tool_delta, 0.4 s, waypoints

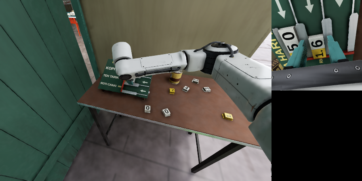R -23 376 507, 13 87 48, -24 50 -83, 48. Base. Head -49 43. Camera 477, 0 68 73, 100 0 0

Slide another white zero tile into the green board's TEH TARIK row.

R532535478473499492505 B500500500 E501500
